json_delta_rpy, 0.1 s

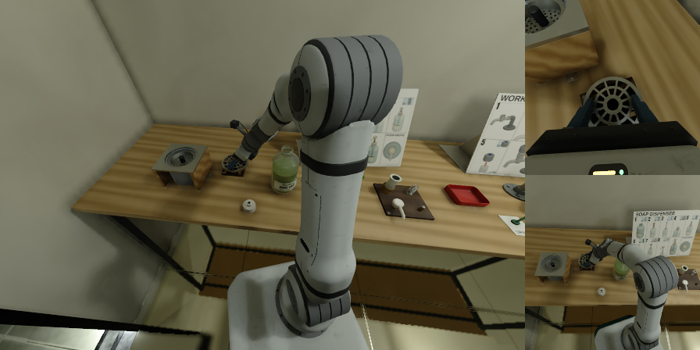R 557 141 34, 33 50 -80, 84 -55 0, 68. Camera 2 134 524, 67 -13 -73, -20 -98 0

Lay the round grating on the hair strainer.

{"arm": {"position": {"x": 0.1, "y": 0.6, "z": 7.4}, "grip": 0.56}}
